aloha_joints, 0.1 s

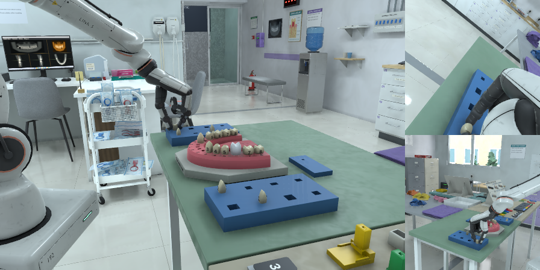R joints -62 -5 122 -49 45 52, 360 421 49, 1 0 -100, 92 39 1, 3, tips 22 48 176, 23 82 178, 9 61 96, -14 57 85, -30 57 77. Torso joints 355. Base. Camera 571 -543 301, -12 95 -28, 99 12 -2
[-1.084, -0.083, 2.124, -0.863, 0.785, 0.910, 0.02, 0.022, 0.048, 0.176, 0.023, 0.082, 0.178, 0.009, 0.061, 0.096, -0.014, 0.057, 0.085, -0.030, 0.057, 0.077, 0.355, 0.000, 0.000, 0.000]

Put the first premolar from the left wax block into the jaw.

[-1.085, -0.088, 2.114, -0.853, 0.802, 0.887, 0.00, 0.024, 0.065, 0.171, 0.026, 0.065, 0.172, 0.009, 0.062, 0.092, -0.015, 0.058, 0.081, -0.030, 0.058, 0.074, 0.355, 0.000, 0.000, 0.000]
